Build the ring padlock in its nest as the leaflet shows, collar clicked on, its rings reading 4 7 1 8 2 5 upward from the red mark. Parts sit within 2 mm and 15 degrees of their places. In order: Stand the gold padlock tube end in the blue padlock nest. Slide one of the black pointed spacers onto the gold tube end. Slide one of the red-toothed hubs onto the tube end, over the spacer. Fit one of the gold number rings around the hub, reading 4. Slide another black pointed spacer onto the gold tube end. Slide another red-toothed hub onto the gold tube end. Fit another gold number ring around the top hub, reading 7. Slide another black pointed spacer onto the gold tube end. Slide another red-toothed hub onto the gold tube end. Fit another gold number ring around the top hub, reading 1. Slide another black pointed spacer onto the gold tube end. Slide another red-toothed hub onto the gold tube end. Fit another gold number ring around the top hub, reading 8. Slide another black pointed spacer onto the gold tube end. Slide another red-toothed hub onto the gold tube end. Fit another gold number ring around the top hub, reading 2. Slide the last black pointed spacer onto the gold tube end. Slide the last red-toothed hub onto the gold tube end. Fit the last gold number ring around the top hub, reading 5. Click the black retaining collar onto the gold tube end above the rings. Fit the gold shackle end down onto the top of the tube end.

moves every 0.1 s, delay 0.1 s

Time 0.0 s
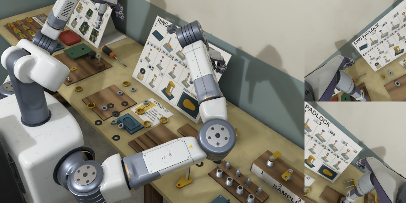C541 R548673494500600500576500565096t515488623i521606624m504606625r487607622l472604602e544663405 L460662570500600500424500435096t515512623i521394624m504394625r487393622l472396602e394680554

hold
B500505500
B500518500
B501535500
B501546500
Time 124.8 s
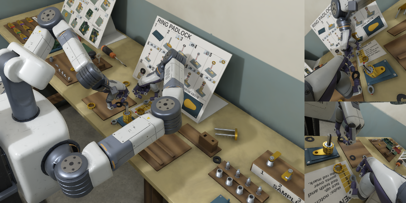C541 R498732530496599485403500526019t516523607i517571607m506544574r490540566l479540560e515686455 L472719508510600500443506418014t517474607i518434608m506456567r490459560l479460554e409657556

L507480491500469480500e524473471
L505485492502473483500t500498498e520463463
L504490494503476485500t500497498i500505498m500500499r499499499e516461459
L503496495503482489500i501506498m500500498l500500499e515476468
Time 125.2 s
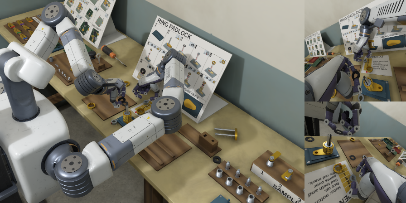C541 R498732530496599485403500526019t516523607i517571607m506544574r490540566l479540560e515686455 L475713506532594510480517403014t517474607i517434608m506456567r490459560l479460554e417645544

L505501496502489494500t500498499i501504499e514490480
L505503497m500500501
Lr500500501l500500501
L500501500500500500500i500504498
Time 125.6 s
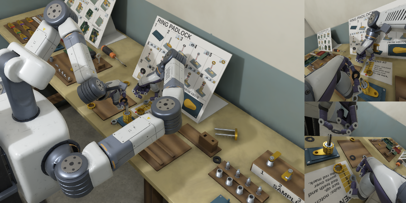C541 R498732530496599485403500526019t516523607i517571607m506544574r490540566l479540560e515686455 L477713505536592515491520402014t517474607i518434609m506456567r490459559l478460554e421642538

L499500500
hold
hold
R500501500 L502501498500500499500
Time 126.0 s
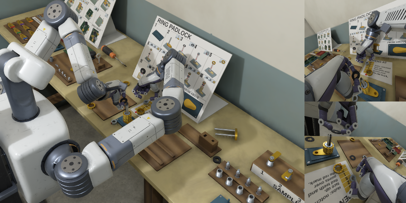C541 R498732530496599485403500526019t516523607i517571607m506544574r490540566l479540560e515686455 L476713505536592515491520402014t518474607i517434608m506456567r490459560l478460555e421642538

L503501496
R500502500 L504502495501500499500
L504502495
R500502500 L503502495501501499500
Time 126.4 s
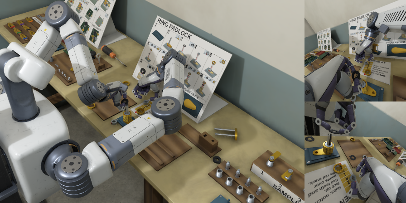C541 R498733530496599485403500526019t516523607i517571607m506544574r490540566l479540560e515686455 L478714503537591516491521403014t518474607i517434608m506456567r490459560l478460555e423642536

L503502495501501499500
R500502500 L503502495501501498500
R500503500 L503503496501500499500
R501505500 L502504498
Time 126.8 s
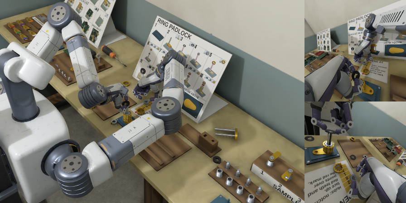C541 R498733530496599485403500526019t516523607i517571607m506544574r490540566l479540560e515686455 L479714501539591517491522403014t518474607i517434608m506456567r490459560l478460555e425643534

R500505500 L501504500
R500506500 L501503501
R500506500 L501503501499500502500
R500506500 L501503501497500504500
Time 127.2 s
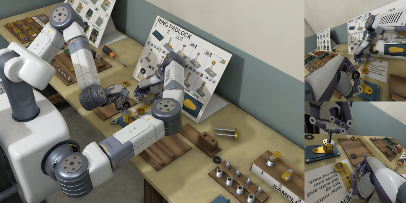C541 R498736530496599485403500526019t516523607i517571607m506544574r490540566l479540560e515688455 L479716501538591517491522403014t518474607i517434608m506456567r490459560l478460555e426644534

R500505500 L501503501494500506500
R500504500 L500503501493500508500
L500503500494500507500
hold
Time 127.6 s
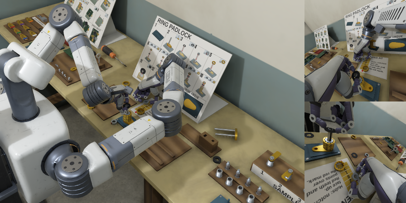C541 R498737530496599485403500526019t516523607i517571607m506544574r490540566l479540560e515688455 L479717501530595509489513401014t518474607i517434608m506456567r490459560l478460555e425646538

hold
hold
hold
Rt501505500i501495501 L500504501496501505500
L501509501493502510500
